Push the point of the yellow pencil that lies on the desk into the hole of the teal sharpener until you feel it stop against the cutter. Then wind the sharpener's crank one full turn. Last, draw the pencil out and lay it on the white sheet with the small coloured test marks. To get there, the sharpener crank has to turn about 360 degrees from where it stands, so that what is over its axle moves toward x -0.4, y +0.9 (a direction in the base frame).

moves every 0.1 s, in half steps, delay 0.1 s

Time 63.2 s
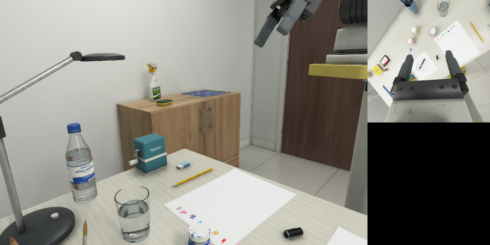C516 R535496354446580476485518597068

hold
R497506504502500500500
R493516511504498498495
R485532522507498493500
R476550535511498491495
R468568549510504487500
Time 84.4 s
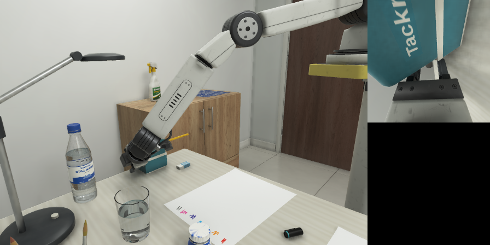C516 R454582421458564564544577453031

R515474478
R524464467500498500500
R526462464495490505500
R525464473489480509500
R527466474487472510500
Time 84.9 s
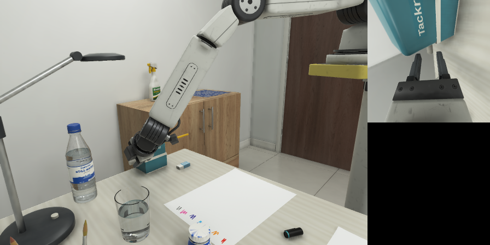C516 R459574414453564560544576453031

R527470476483472508500
R530472482476476505500
R531472488474480503500
R531474488474480501500
R531476492474482499497
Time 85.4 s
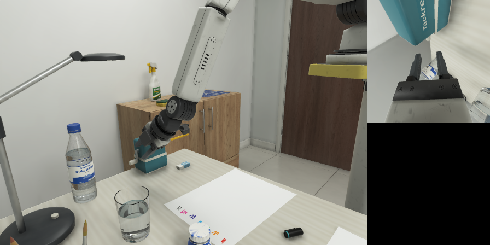C516 R467566409438570535551570450031

R529482506473488497500
R526488515475492497500
R525490519477494497500
R525490521477494495500
R527490525477496495500
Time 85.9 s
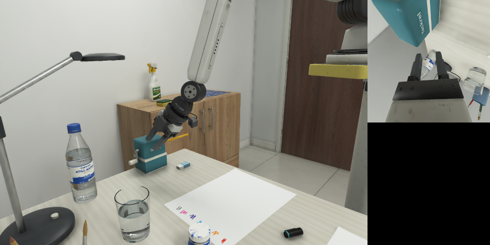C516 R474562411437577512558556441028

R530492532477498495500
R531492538475500495500
R531492540475502495500
R527494539477500495500
R523496535477500495500
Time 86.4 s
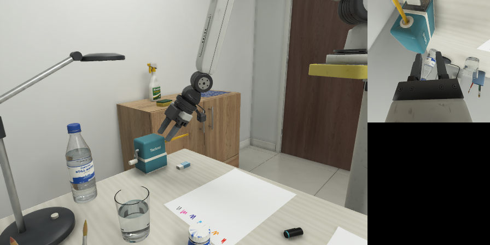C516 R482560421441581494560539431028

R519496536475500495500
R517498536475500495500
R515498536475500495497
R507502537477498493500
R497508541479496493500
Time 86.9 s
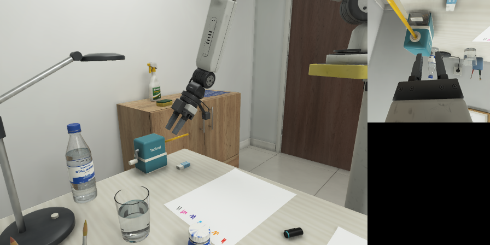C516 R487559431445580476562520424025

R491510541481494490500
R491512541483494490500
R495526537487494490500
R496542531491492489500
R496544517
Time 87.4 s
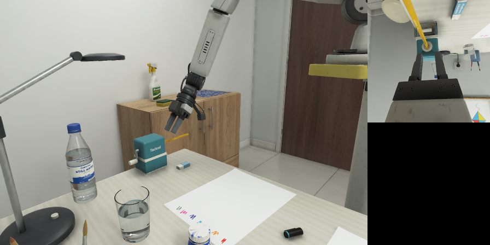C516 R485564442454579461567502426025

R499538506
R500524500
R500512500
hold
R500500500500500498500
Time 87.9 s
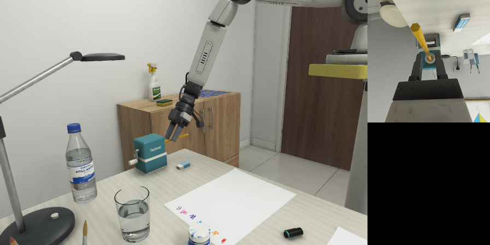C516 R485571443456580459568500427025

hold
R500498500500500500500
hold
R500500500
R500500500500500500493
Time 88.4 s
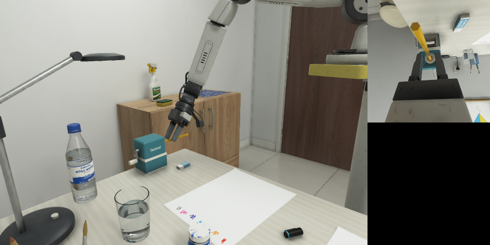C516 R485571443456580459568500427025

R500500498502500498500
R499500496504500498482
hold
hold
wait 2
R505500505
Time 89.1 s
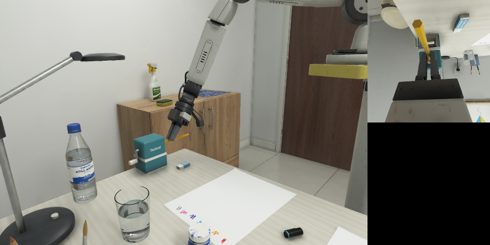C516 R485571443457581461568500427006

R511500511
R523500519
R528500527
R532500526
R533500522
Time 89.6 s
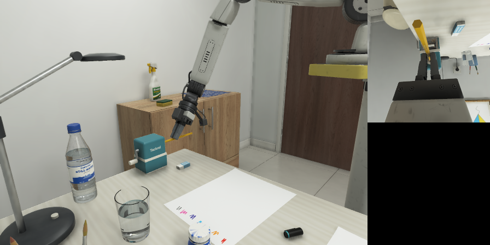C516 R489571447457581460568500427006

R536500497
R536500467
R540502438
R542506420
R542508408
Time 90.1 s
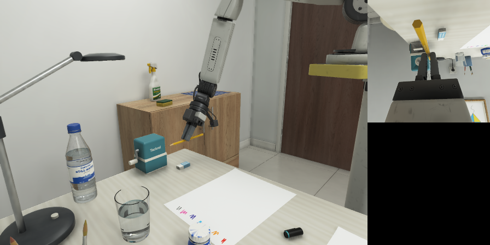C516 R499571439457581461568500427006

R540508404500500498500
R538508402
R538510402
R538510402
R538510402
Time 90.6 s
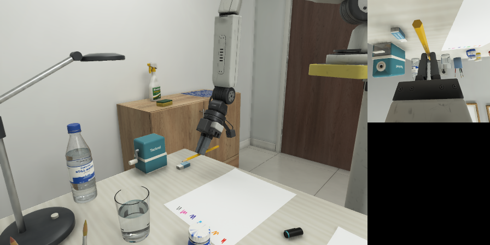C516 R510573413458582461568500427006

R538510404500500500500
R538510404
R536514407
R535520411500500500500
R529532432
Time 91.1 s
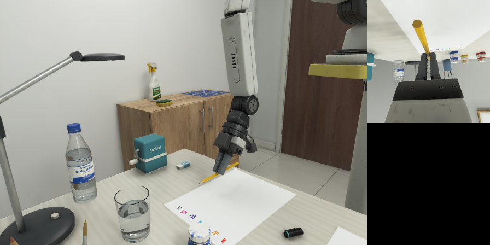C516 R520577387458582461568500427006

R518542455
R511540474
R506530487
R501522496
R500518498
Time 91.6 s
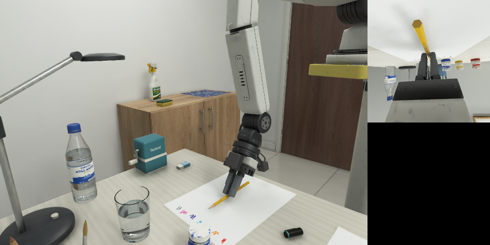C516 R524586378458582461568500427006

hold
hold
R500500500
hold
R500500500500500500514
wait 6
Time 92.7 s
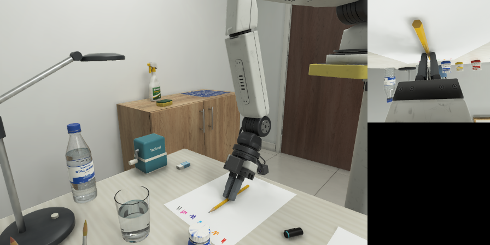C516 R524588378458582461568500427014

hold
hold
R500492500
R502478502500500500505
R507458507
R514442512500500500504
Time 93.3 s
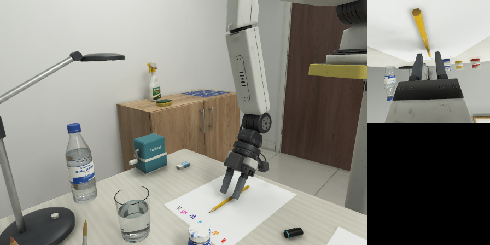C516 R524584378458582461568500427025

R523436519
R527440525
R523456521
R514472514
hold
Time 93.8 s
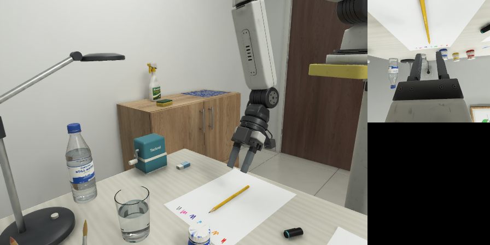C516 R530570383458582461568500427029

R502496502
hold
hold
hold
hold
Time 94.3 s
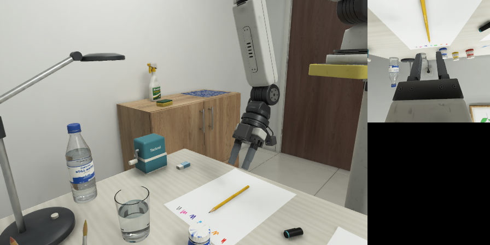C516 R530569384458582461568500427029

hold
hold
hold
hold
hold
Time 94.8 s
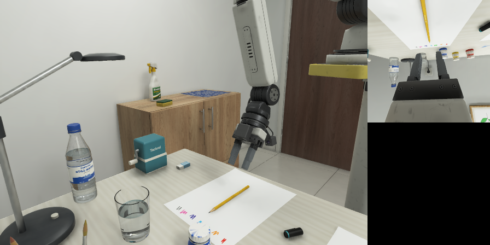C516 R530569384458582461568500427029

done
